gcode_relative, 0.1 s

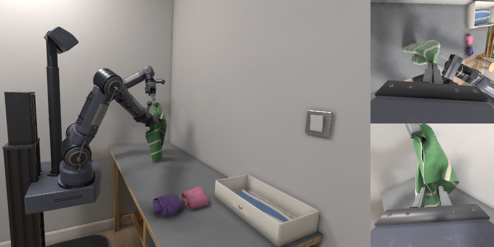R 511 61 1036, 60 74 -30, 78 -63 0, 33. L 526 118 1156, 5 -40 -91, -26 -89 38, 2. Base. Camera 65 -1225 1231, 46 88 -14, 89 -46 4

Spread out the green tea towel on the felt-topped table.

T1 G91 G1 X0.3 Y0.2 Z0.2
T2 G91 G1 X0.0 Y0.0 Z0.0 A0.0 B0.0 C0.0 S0.1
